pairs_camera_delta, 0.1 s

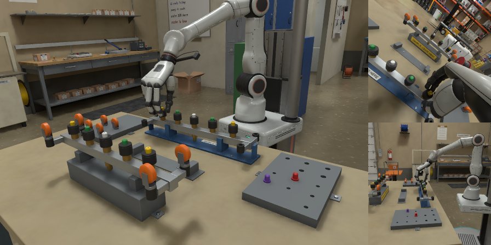R -85 -49 1041, 4 94 34, -58 30 -76, 36, tips 21 38 177, 33 95 178, 9 95 178, -14 57 94, -30 56 85. Base. Camera 402, -5 -94 -33

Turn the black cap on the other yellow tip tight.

position x=+0 y=+0 z=+1 rotation rx=-0.9 ry=-11.0 rz=-4.2 grip=-1 thumb thumb_x=+0 thumb_y=+0 thumb_z=+0 index index_x=+0 index_y=+0 index_z=+1 ring ring_x=+0 ring_y=+1 ring_z=+0 little little_x=+0 little_y=+0 little_z=+0 | base forward=+0 left=+0 turn_left=+0.0
